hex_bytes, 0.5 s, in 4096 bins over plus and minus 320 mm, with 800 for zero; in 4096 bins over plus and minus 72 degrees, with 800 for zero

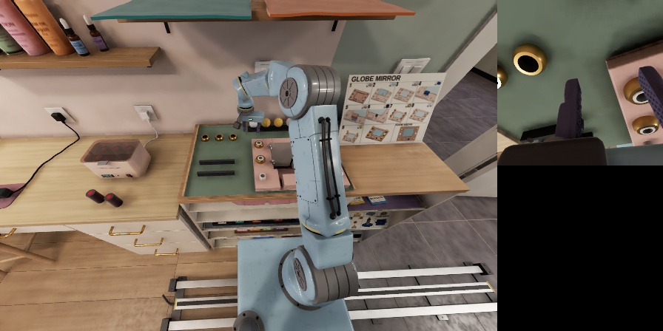R -13 495 604, -1 100 -1, 99 1 -13, 51. Base. Camera 576, 0 79 62, 100 0 0

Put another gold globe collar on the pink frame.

7FA60788B80080080049B800800800
